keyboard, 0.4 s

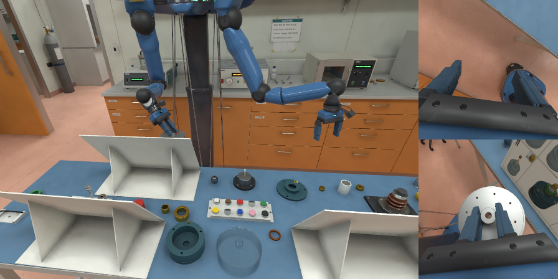R -201 513 939, 58 75 -33, -49 -1 -87, 28. L 530 515 869, 5 100 -7, -97 3 -25, 94. Base. Camera 647, -2 51 86, 100 3 0

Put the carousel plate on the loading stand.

R> x27 B 21 109 9.8
